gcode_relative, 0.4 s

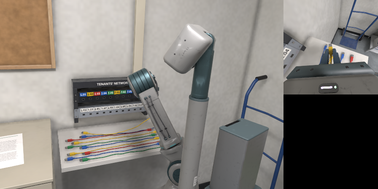R 521 -280 146, 12 -69 -71, -98 -18 0, 13. Base. Camera -416 627 660, 74 -61 -30, -62 -78 5

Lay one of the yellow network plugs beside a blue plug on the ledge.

G91 G1 X55.8 Y-63.3 Z-77.1 A0.0 B-0.1 C16.9 S0.0
